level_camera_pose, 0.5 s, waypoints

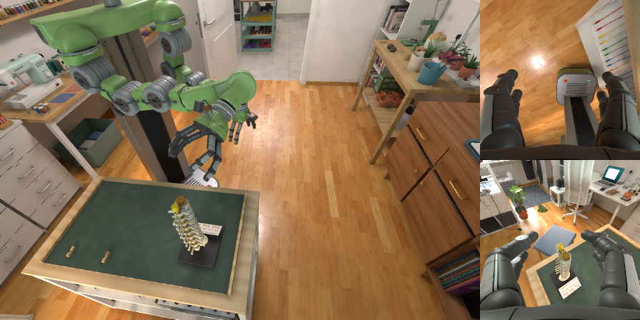R -159 399 380, -58 44 -69, -76 1 65, 66, tips 18 -41 146, 18 41 146, -18 65 146, -18 -65 147. L -26 708 863, 0 100 0, -63 0 -78, 126, tips 18 74 147, 18 -74 147, -18 -74 147, -18 74 147. Base. Camera 877, -4 72 69, 100 6 0
R460600345442544431424501565066t500500500i500500500m500500500r500500500 L493677466500600500437500422126t500500500i500500500m500500500r500500500 B500500500

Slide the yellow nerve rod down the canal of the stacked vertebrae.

R460598345442543431424501565066m500500501 L494677466500600500437500422126
